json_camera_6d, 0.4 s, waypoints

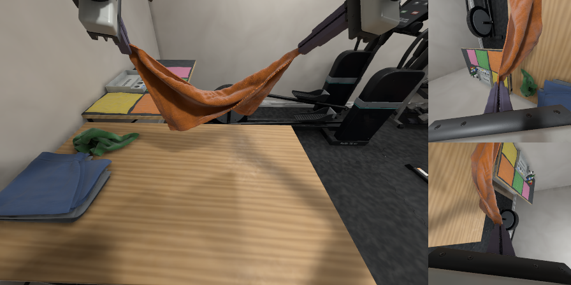R 236 -248 412, -26 4 97, 0 -100 4, 3. L -229 -247 411, -26 4 97, 0 100 -4, 3. Base. Head 0 43. Camera 1348, 0 -73 -68
{"right": {"position": [0.236, -0.248, 0.412], "rotation": [-0.966, -0.009, -0.259, -0.001, -0.999, 0.038], "gripper": 0.003}, "left": {"position": [-0.229, -0.247, 0.411], "rotation": [0.966, 0.011, 0.257, -0.001, 0.999, -0.037], "gripper": 0.003}, "base": [0.000, 0.000, 0.000], "head": [-0.001, 0.752]}

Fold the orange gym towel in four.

{"right": {"position": [0.245, -0.218, 0.388], "rotation": [-0.966, -0.010, -0.259, 0.002, -1.000, 0.029], "gripper": 0.007}, "left": {"position": [-0.231, -0.220, 0.391], "rotation": [0.966, 0.009, 0.258, 0.000, 0.999, -0.035], "gripper": 0.000}, "base": [-0.001, 0.000, 0.000], "head": [-0.004, 0.751]}
